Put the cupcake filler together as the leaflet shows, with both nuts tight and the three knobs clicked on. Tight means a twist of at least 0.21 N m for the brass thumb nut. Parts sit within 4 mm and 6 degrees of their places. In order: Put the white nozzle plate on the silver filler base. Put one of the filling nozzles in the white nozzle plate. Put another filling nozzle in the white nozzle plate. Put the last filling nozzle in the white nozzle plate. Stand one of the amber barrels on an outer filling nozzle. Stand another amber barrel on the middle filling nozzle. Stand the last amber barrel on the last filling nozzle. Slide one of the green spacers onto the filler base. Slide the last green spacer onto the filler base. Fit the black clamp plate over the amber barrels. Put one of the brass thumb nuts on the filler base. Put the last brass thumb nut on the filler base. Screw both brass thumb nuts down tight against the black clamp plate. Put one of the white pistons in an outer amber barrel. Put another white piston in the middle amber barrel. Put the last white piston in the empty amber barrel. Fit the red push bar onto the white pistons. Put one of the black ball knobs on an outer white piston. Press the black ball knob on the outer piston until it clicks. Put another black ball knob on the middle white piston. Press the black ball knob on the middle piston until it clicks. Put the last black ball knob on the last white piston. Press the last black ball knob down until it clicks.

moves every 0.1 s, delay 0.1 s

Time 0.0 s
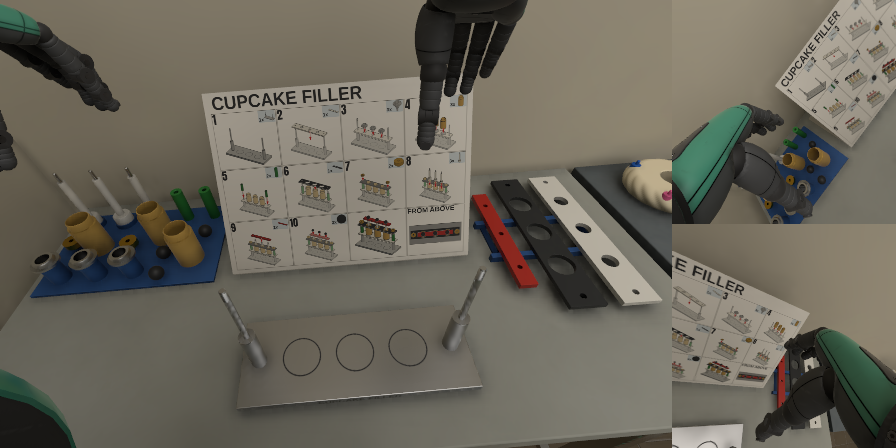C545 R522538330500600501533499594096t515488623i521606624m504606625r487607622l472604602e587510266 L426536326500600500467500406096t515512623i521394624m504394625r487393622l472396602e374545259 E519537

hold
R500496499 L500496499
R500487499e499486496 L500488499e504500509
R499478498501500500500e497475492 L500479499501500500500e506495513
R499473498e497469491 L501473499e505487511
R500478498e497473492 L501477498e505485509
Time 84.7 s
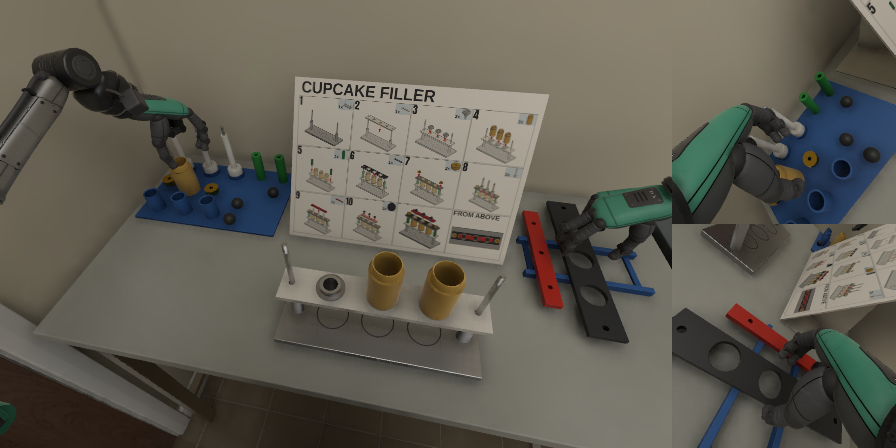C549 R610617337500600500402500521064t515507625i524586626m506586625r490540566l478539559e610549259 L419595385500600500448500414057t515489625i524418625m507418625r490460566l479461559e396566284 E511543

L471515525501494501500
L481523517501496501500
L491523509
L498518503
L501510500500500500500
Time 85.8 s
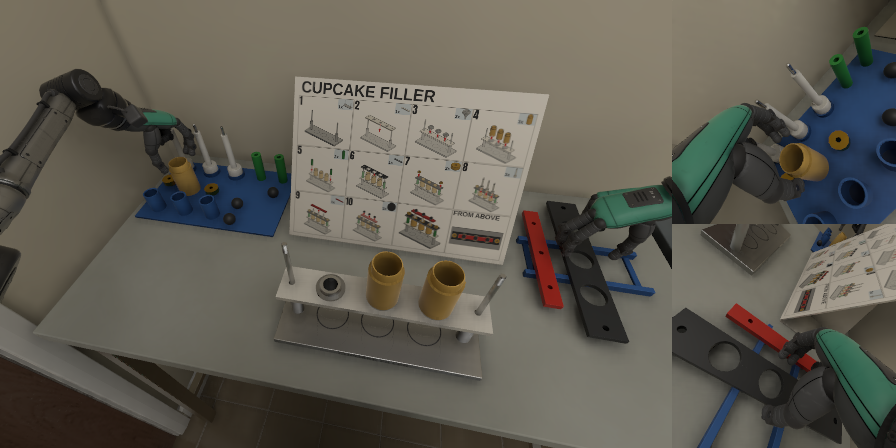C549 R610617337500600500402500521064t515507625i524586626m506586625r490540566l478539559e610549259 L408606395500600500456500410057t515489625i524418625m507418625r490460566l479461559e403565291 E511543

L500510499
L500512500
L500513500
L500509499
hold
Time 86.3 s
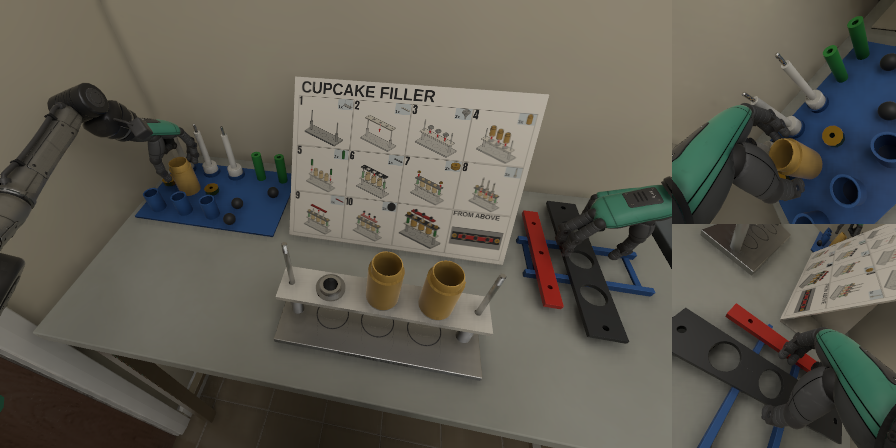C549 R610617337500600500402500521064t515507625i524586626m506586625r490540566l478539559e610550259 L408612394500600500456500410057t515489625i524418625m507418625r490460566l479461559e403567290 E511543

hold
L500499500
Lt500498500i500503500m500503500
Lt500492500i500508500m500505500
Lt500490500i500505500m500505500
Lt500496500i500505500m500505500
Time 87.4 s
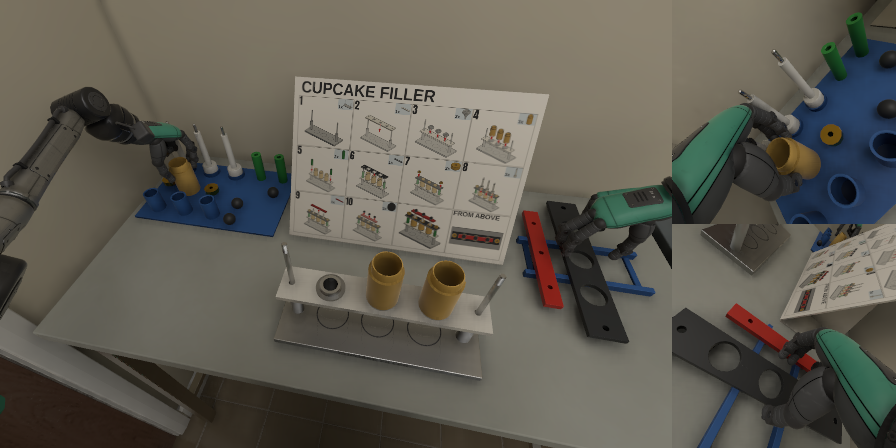C549 R610617337500600500402500521064t515507625i524586626m506586625r490540566l478539559e610550259 L408613394500600500456500410042t515481624i524425626m506424625r490460565l479461559e403567290 E511543

L500493500t501483497i499510498m500509498r500500497l501499497
L501485499t501484497
L506473494r500500497l500500498
L511465488r500500497l500500498
L518468482500504500500
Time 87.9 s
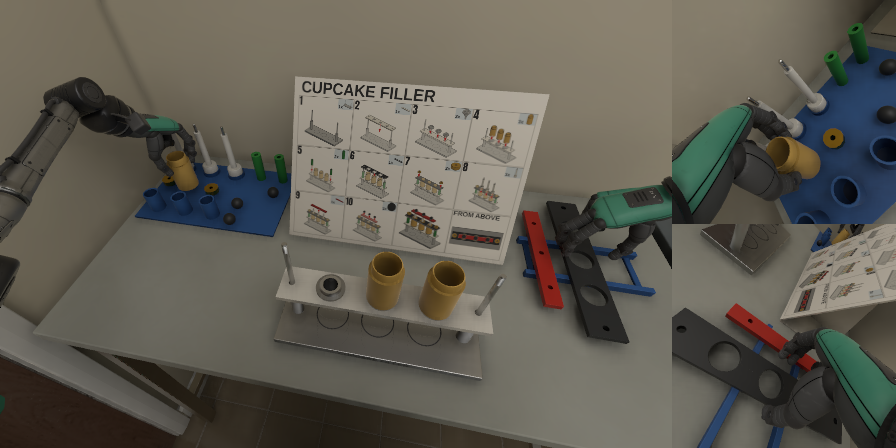C549 R610617337500600500402500521064t515507625i524586626m506586625r490540566l478539559e610549259 L409607393500600500456500410040t515481624i524425625m506425625r491460560l479460555e402566289 E511543

L524475477500508500500m500508498r499499498l500499498
L531481471499510499500
L536482466499511499500
L538481463500511499500r500499499l500499499
L538481463500510499500
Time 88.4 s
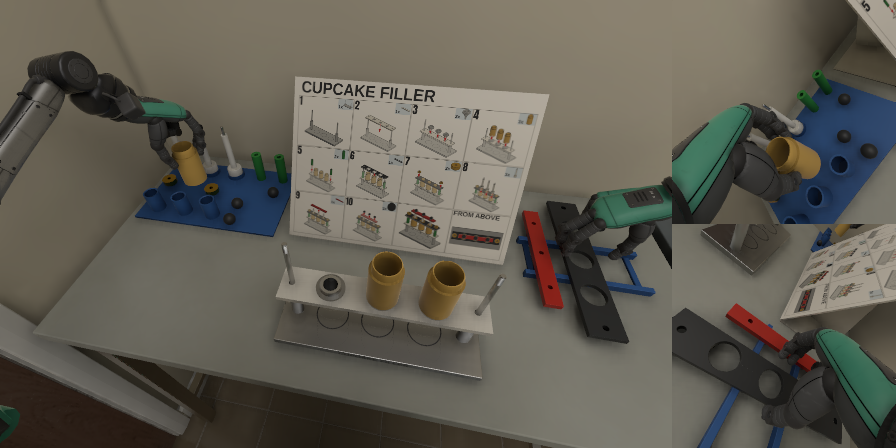C549 R610617337500600500402500521064t515507625i524586626m506586625r490540566l478539559e610549259 L423593380500600500444500417040t515481624i524425625m507425625r490459558l479460552e395567282 E511543

L538481463499510499500
L539481463499511499500r500499499l500499499
L539480464499511499500
L538480464499510499500
L538481464499510500500
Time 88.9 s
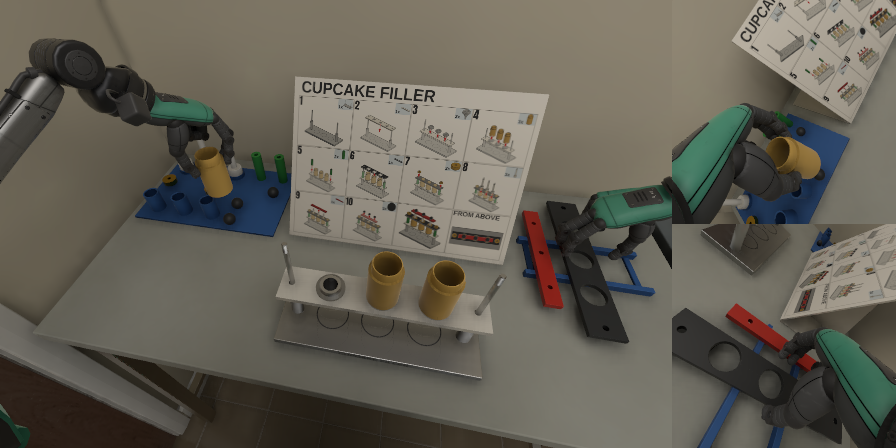C549 R610617337500600500402500521064t515507625i524586626m506586625r490540566l478539559e610550260 L443583361500600501430500429040t515481624i524425625m507425625r490458556l478458551e390567276 E511543

L538481464499511500500
L539480464499511499500
L538480464500510499500
L538480464500510499500
L538480464500511499500
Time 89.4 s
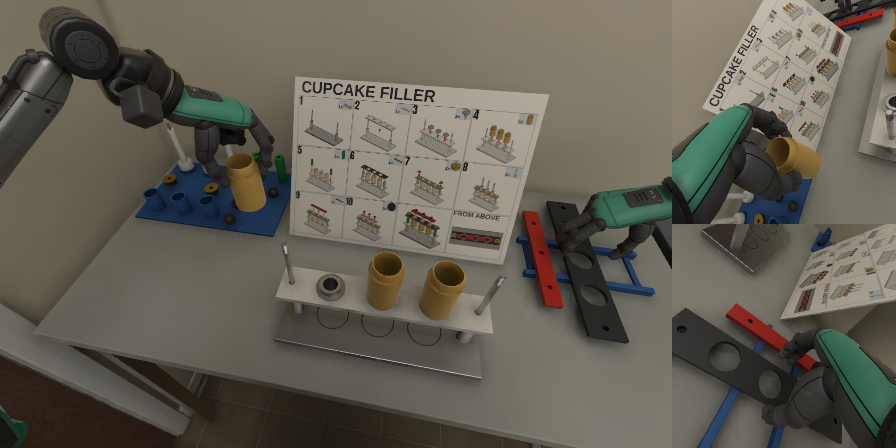C549 R610617337500600500402500521064t515507625i524586626m506586625r490540566l478539559e610549260 L463574342500600501418500443040t515481624i524425625m507425625r490458556l478458551e392567278 E511543

L538481464499511500500
L538482464499511500500
L535487466500512500500
L531496469500513499500
L527514473499509499500
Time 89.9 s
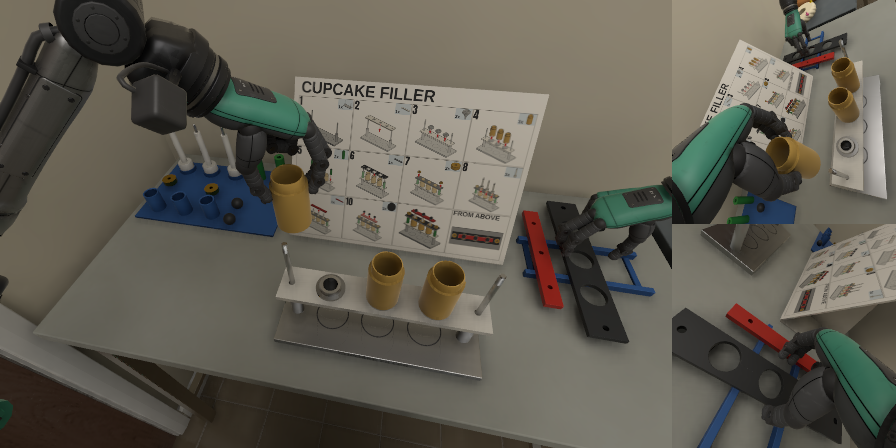C549 R610617337500600500402500521064t515507625i524586626m506586625r490540566l478539559e610549259 L483565324499600501408500461040t515481624i524425625m507425625r490458556l478458551e401568288 E511543

L523530478
L515540486
L506542493
L501534498
L500521500
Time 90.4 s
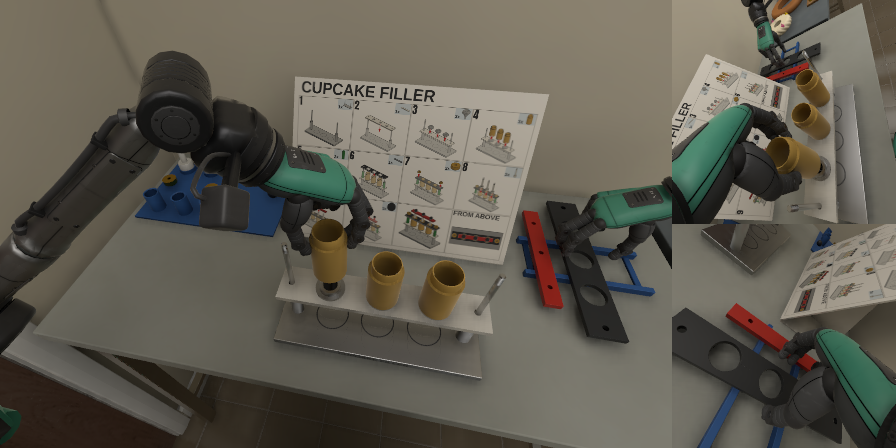C549 R610617337500600500402500521064t515507625i524586626m506586625r490540566l478539559e610549260 L493580314500600500405500468040t515481624i524425625m507425625r490458556l478458551e402575283 E511543

L500509500
L500503500
hold
hold
L499501499501500500500t500483496r500499500
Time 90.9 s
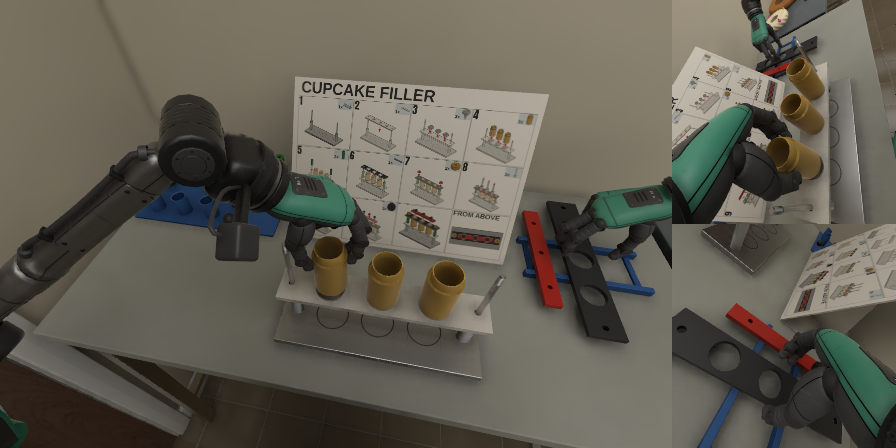C549 R610617337500600500402500521064t515507625i524586626m506586625r490540566l478539559e610549260 L493586314500600500405500468040t515481624i524425625m507425625r490458556l478458551e401576280 E511543

L499503498
L500504498
L500505499
L500505500
L500505500
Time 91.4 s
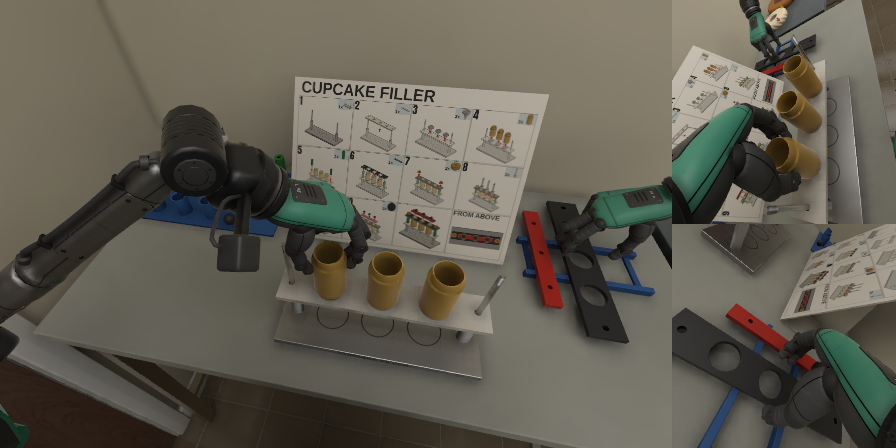C549 R610617337500600500402500521064t515507625i524586626m506586625r490540566l478539559e610549260 L493589314500600501405500468040t514481624i524426625m507425625r490457556l478458551e400577279 E511543

hold
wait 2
L500500500t501491499i499505499m500504499
Lt501500500i500501500m500501500
Lt500501500i500499500m500499500
Lt500501500i500498500m500498500
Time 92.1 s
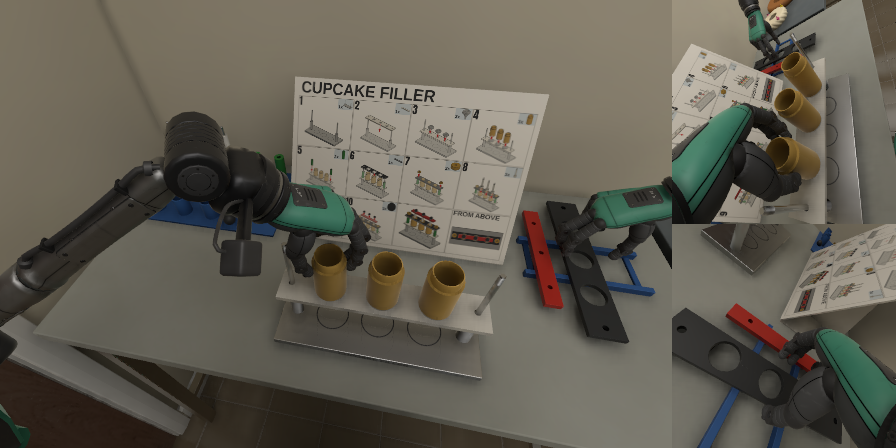C549 R610617337500600500402500521064t515507625i524586626m506586625r490540566l478539559e610549260 L493590314500600501405500468043t514482624i524425625m507425625r490457556l478458551e400577278 E511543

Lt500501500i500497500m500497500
Lt500502500i500497500m500497500
Lt500506500i500495500m500495500r500502503l500502503
Lr500503504l500501503
Lt501504500r500502507l501502505
hold
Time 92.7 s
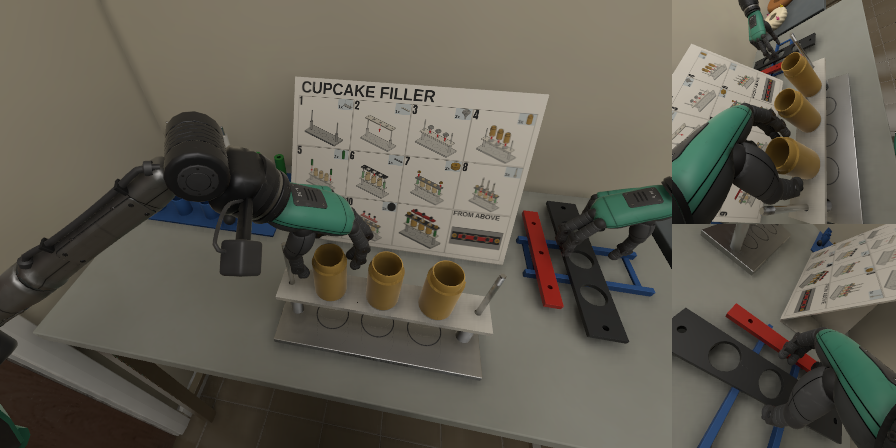C549 R610617337500600500402500521064t515507625i524586626m506586625r490540566l478539559e610549260 L493590314500600501405500468055t514488624i524419625m507418625r490459559l478459553e400577278 E511543

L500496500r500500504l500500503
L500491500l500500503
L499480500r500500502l500500502
L497468501r500500502
L487467503l500500501
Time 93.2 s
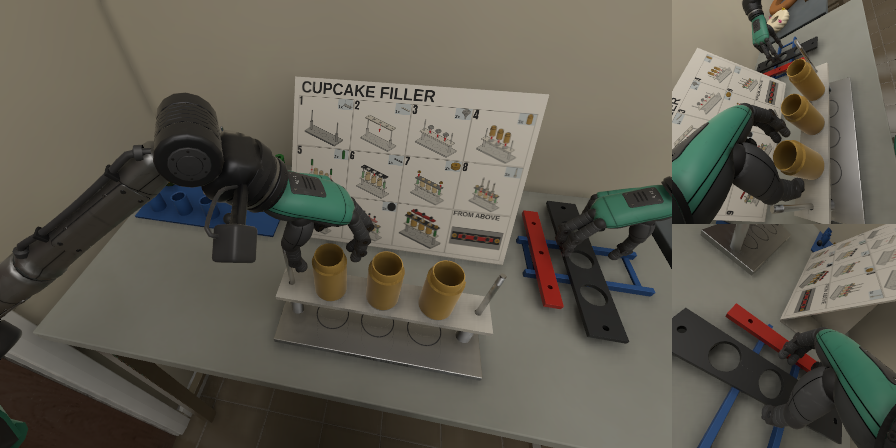C549 R610617337500600500402500521064t515507625i524586626m506586625r490540566l478539559e610550260 L493584314500600501405500468056t515489624i524418625m507418625r490460565l478460558e400576280 E511543

L470476506
L455488509
L449497510l501501501
L448501511e468485465
L449502511499499501500e474488465
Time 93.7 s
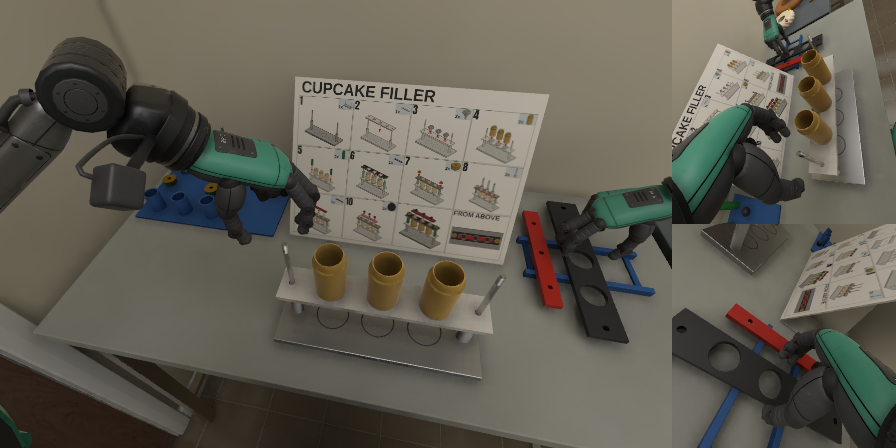C549 R610617337500600500402500521064t515507625i524586626m506586625r490540566l478539559e610550260 L474575318500600501405501468056t515489624i524418625m507418625r490460566l479461560e390568275 E511543

L449502511e481493467
L448502511e490501471
L450502511
L454502510
L464504508
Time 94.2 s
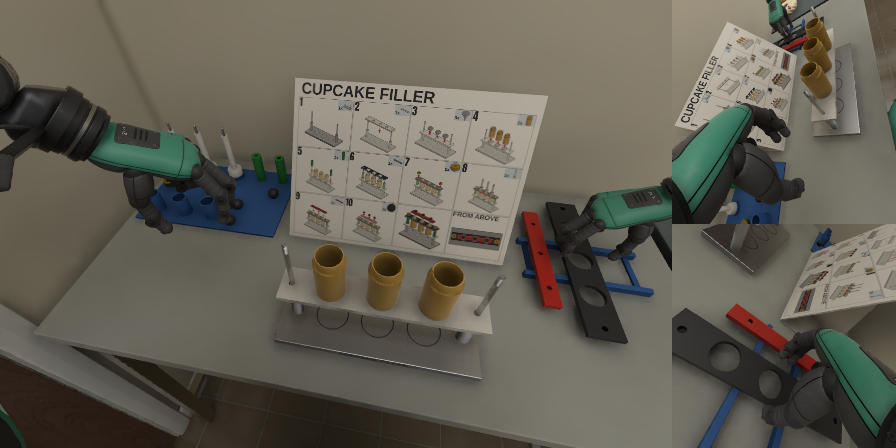C548 R610617337500600500402500521064t515507625i524586626m506586625r490540566l478539559e610550260 L447576323501600501405501468056t515489624i524418625m507418625r490460566l479461560e381567259 E511543

L479507504
L492507502
L498504500
hold
hold
L500500500
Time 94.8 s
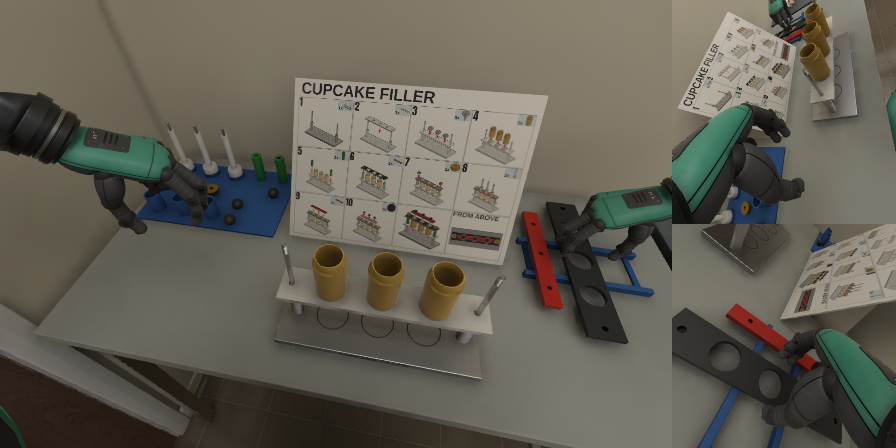C548 R610617337500600500402500521064t515507625i524586626m506586625r490540566l478539559e610550260 L439578325500600500405500468056t515489624i524418625m507418625r490460566l479461560e382569255 E511543

L501498502500499500500
L502495505
L505498516500497500500
L509507530500493500500
L513515542500490500500
L516518548500489500500
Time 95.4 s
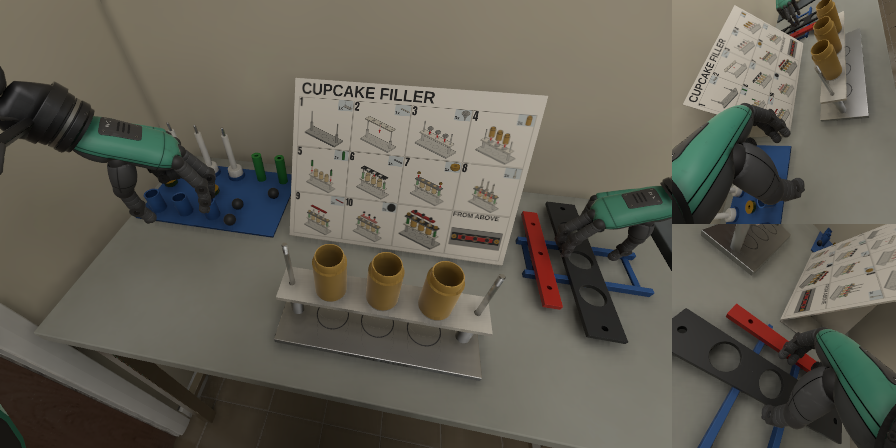C548 R610617337500600500402500521064t515507625i524586626m506586625r490540566l478539559e610550260 L441578332500600500407500463056t515489624i524418625m507418625r490460566l479461560e381565260 E511543

L517518551501488500500
L517518552501488499500
L517519552502488499500
L517519551502488500500
L517519551501488501500
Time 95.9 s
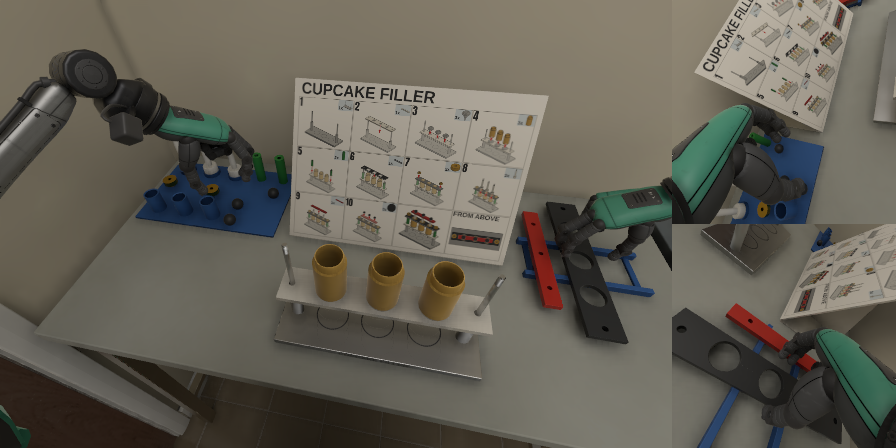C548 R610617337500600500402500521064t515507625i524586626m506586625r490540566l478539559e610550260 L449588358500600499417500444056t515489624i524418625m507418625r490460566l479461560e391568277 E511543

L517518552501488500500
L517519552502488500500
L517519551502488500500
L517518549502489501500
L516516547501489501500
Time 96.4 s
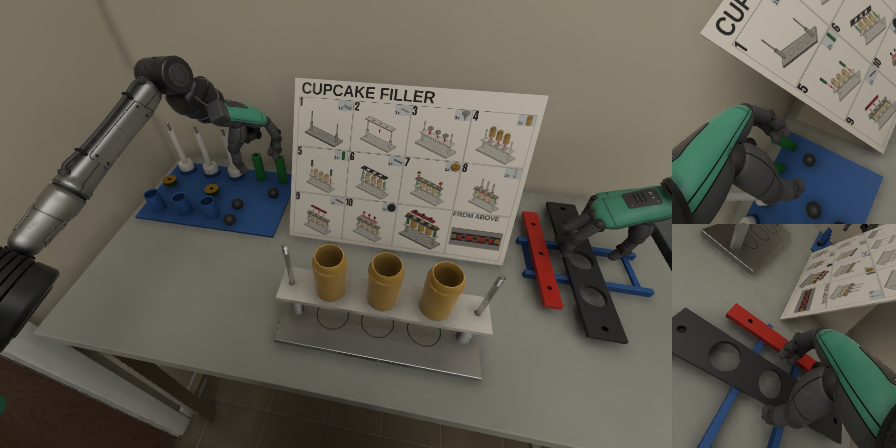C548 R610617337500600500402500521064t515507625i524586626m506586625r490540566l478539559e610550260 L457599385500600499431500428056t515489624i524418625m507418625r490460566l479461560e411570293 E511543

L512515538501491500500
L508512524502494500500
L504509511
hold
hold
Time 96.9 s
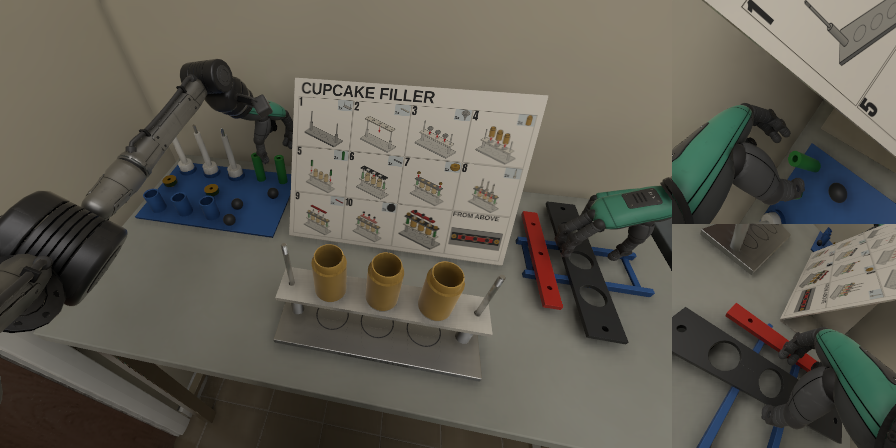C548 R610617337500600500402500521064t515507625i524586626m506586625r490540566l478539559e610550260 L463606401500600500441500419056t515489624i524418625m507418625r490460566l479461560e425566302 E511543

hold
hold
L500507499t500494500i500506500m500505500
L500514498t500488500i500511500m500511500
L500517498t500492500i500508500m500508500
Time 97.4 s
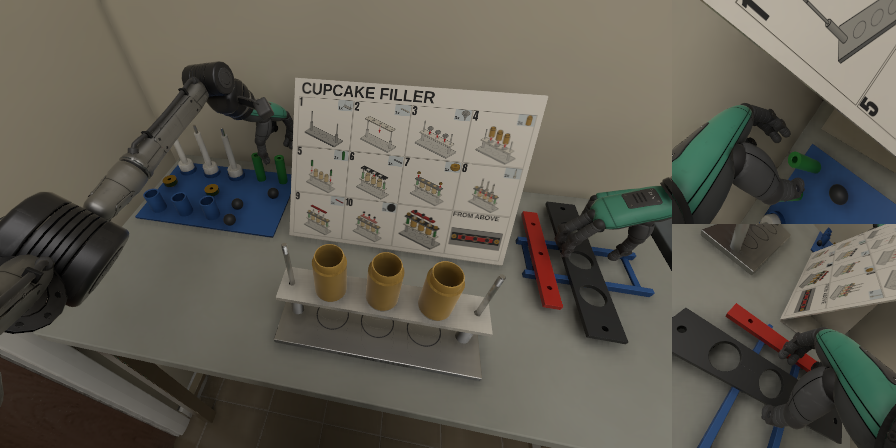C548 R610617337500600500402500521064t515507625i524586626m506586625r490540566l478539559e610550260 L463607401500600500441500419054t515488624i524419625m507419625r490460566l479461560e425567302 E511543

L500515499t500495500i499502500m500502500r500500499l500500499
L500509500t500501500i500502500m500501500r499500500
Lt500497500i500503500m500504500
Lt500498500i500501500m500502500
Lt501490498i499504499m500504499r500500498l500500499
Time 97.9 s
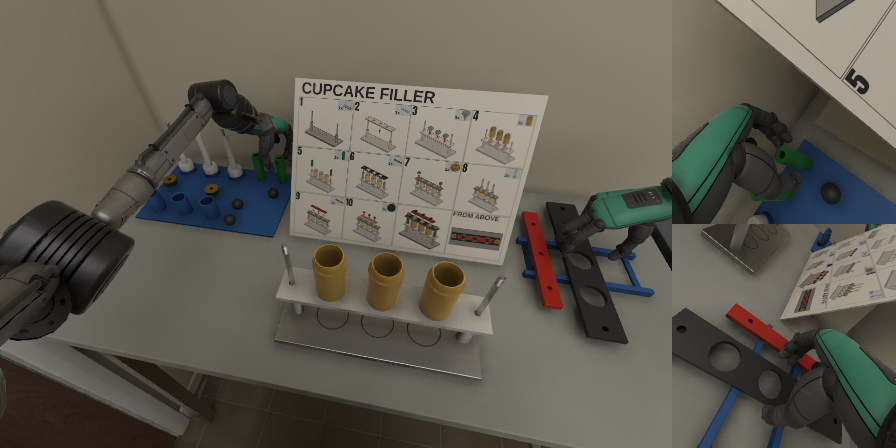C548 R610617337500600500402500521064t515507625i524586626m506586625r490540566l478539559e610550260 L463613401500600500441500419037t515480624i524429625m507428625r490460566l479461559e426568301 E511543

Lt500499500i500501500m499500500r501500500l500500501
Lt500495499i500503499m500503499r501500499l501500500
Lt499499501i501503501m500504501r500500501l500500501
Lt500493501i500508501m500509501
Lt500499500i500500501m500501500
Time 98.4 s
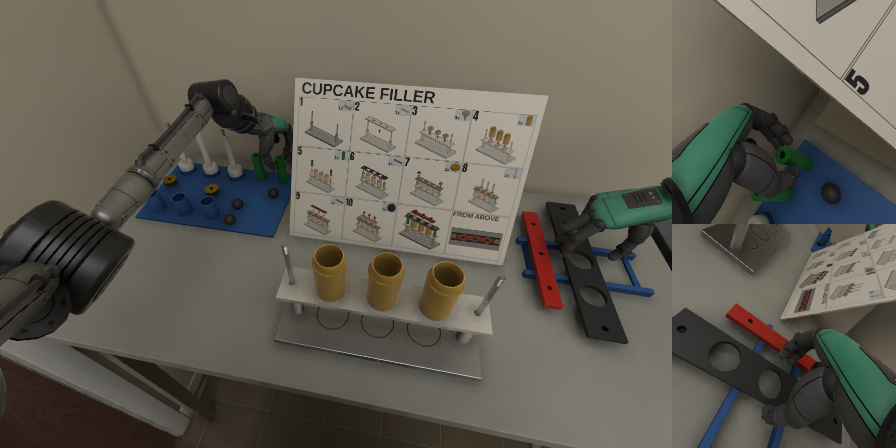C548 R610617337500600500402500521064t515507625i524586626m506586625r490540566l478539559e610550260 L463613401500600500441500419026t515473624i524432625m506432625r490460565l479461559e426568301 E511543

Lt501490497i499505498m500505498r500499498l501499498
Lt500497500i500504500m500504500r500500501l501500500
Lt500497500i500504500m500503500r500500501
Lt500492498i499506499m500505498r500500498l500500499
Lt501484494i499507497m500506496l500500497
